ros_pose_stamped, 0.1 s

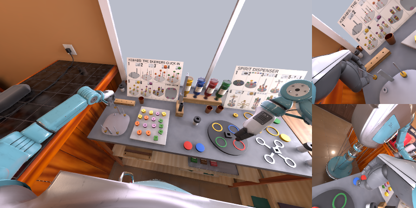R 347 -313 202, 0 0 -100, -59 81 0, 10, tips 15 29 124, 16 65 125, 6 44 74. L 536 372 94, 10 4 -99, -100 0 -10, 0, tips 18 -37 106, 19 -51 108, 7 -45 63. Base. Head 9 49. Camera 111 12 620, 65 10 -75, 15 -99 0
right_pose: {position: {x: 0.3469, y: -0.3129, z: 0.2023}, orientation: {x: -0.310, y: 0.951, z: 0.000, w: 0.000}}
right_gripper: {position: 0.0102}
right_thumb: {thumb_x: 0.0153, thumb_y: 0.0289, thumb_z: 0.1244}
right_index: {index_x: 0.0155, index_y: 0.0646, index_z: 0.1255}
right_middle: {middle_x: 0.0061, middle_y: 0.0437, middle_z: 0.0745}
left_pose: {position: {x: 0.5361, y: 0.3719, z: 0.0942}, orientation: {x: -0.706, y: 0.706, z: -0.019, w: 0.048}}
left_gripper: {position: 0.0000}
left_thumb: {thumb_x: 0.0176, thumb_y: -0.0374, thumb_z: 0.1058}
left_index: {index_x: 0.0194, index_y: -0.0512, index_z: 0.1077}
left_middle: {middle_x: 0.0066, middle_y: -0.0446, middle_z: 0.0634}
base: {forward: 0.0000, left: 0.0000, turn_left: 0.000}
head: {pan: 0.149, tilt: 0.849}

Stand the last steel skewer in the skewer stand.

right_pose: {position: {x: 0.3472, y: -0.3131, z: 0.2022}, orientation: {x: -0.310, y: 0.951, z: -0.001, w: 0.000}}
right_gripper: {position: 0.0104}
right_thumb: {thumb_x: 0.0145, thumb_y: 0.0290, thumb_z: 0.1248}
right_index: {index_x: 0.0149, index_y: 0.0649, index_z: 0.1259}
right_middle: {middle_x: 0.0060, middle_y: 0.0436, middle_z: 0.0739}
left_pose: {position: {x: 0.5075, y: 0.3737, z: 0.0852}, orientation: {x: -0.707, y: 0.705, z: -0.018, w: 0.046}}
left_thumb: {thumb_x: 0.0206, thumb_y: -0.0544, thumb_z: 0.0948}
left_index: {index_x: 0.0234, index_y: -0.0362, index_z: 0.0957}
left_middle: {middle_x: 0.0066, middle_y: -0.0448, middle_z: 0.0633}
head: {pan: 0.151, tilt: 0.850}
